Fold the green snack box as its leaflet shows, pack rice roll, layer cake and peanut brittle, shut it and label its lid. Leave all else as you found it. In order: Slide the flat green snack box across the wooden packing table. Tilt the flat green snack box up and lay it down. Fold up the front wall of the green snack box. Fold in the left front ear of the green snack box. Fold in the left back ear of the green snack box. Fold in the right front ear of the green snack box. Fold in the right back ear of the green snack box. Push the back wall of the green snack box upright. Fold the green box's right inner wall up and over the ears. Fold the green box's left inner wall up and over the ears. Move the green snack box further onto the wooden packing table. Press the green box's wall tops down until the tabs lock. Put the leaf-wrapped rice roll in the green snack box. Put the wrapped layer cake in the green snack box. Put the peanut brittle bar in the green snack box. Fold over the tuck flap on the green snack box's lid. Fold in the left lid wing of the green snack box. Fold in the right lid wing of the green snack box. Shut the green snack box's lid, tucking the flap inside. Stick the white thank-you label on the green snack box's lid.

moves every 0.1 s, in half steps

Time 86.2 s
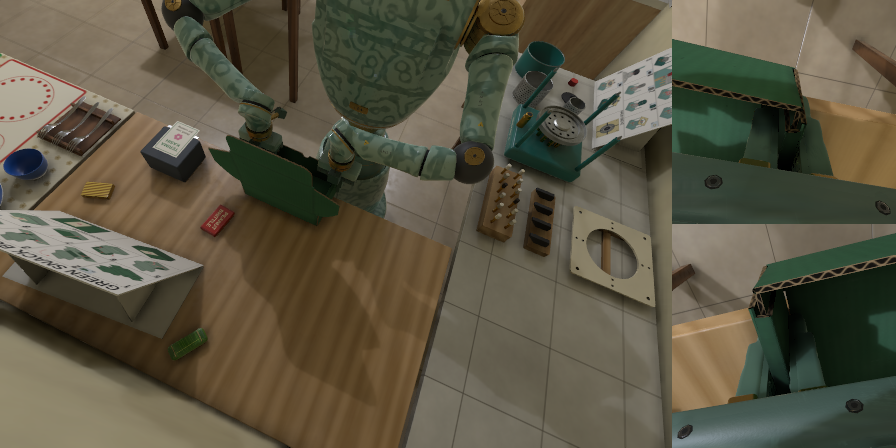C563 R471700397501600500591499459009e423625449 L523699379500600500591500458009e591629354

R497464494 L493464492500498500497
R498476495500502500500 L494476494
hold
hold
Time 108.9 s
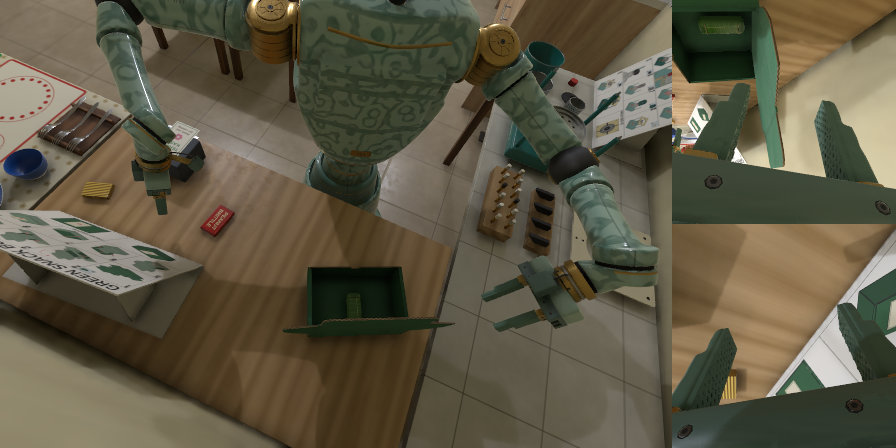C563 R411683351479597487532494405080e403607423 L589644276433571478500470405050e650628354

R399502546507530495500e507492542
R400500544506530497503e506494535
R398500543505530496500e506496528
R397500545505530496503e504496518
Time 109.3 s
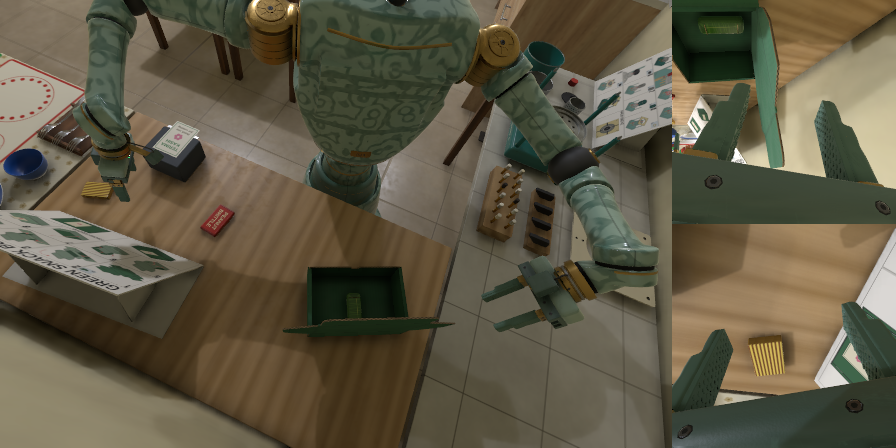C563 R389683361481598495509497400086e405606431 L589644276433571478500470405050e650628354

R399502546505530496500e503496508
R408502542505528496500
R441500526503518499500
R479498509
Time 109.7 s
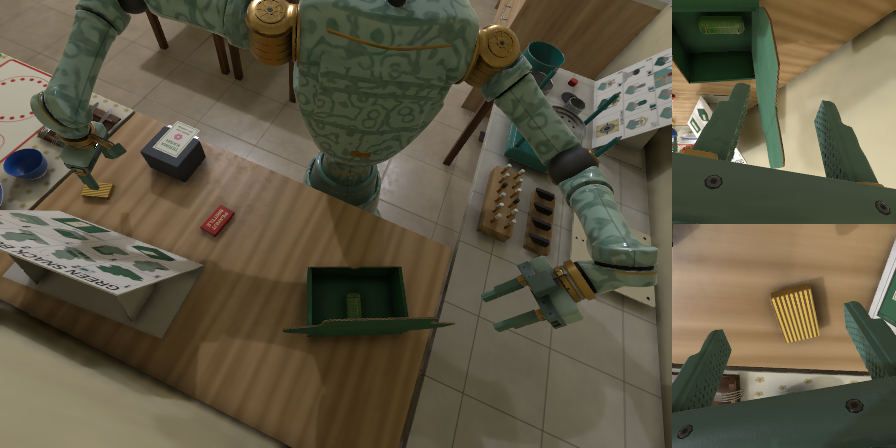C563 R373683368483599501493500400086e405605432 L589644276434571478500470405050e650628354

hold
hold
hold
hold
R473534499500496500494
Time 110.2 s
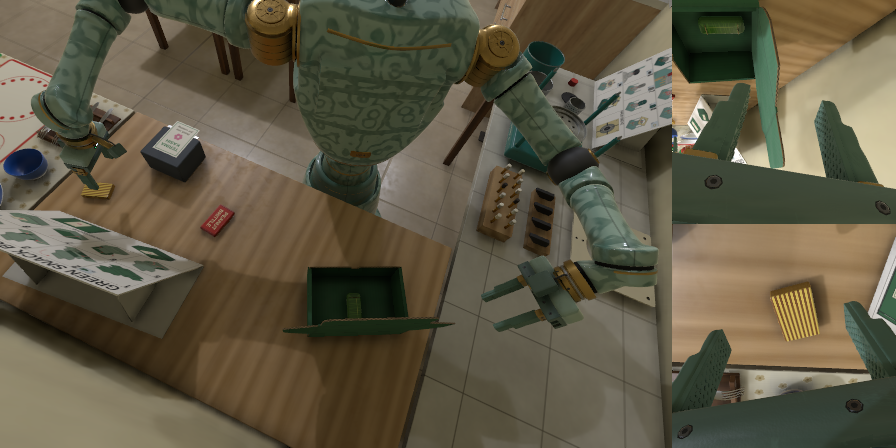C563 R373683368482598501493500400086e405605432 L589644276433571478500470405050e650628354

R447566497500492500489
R441578496500492500500
R450574496500494500497
R467564498
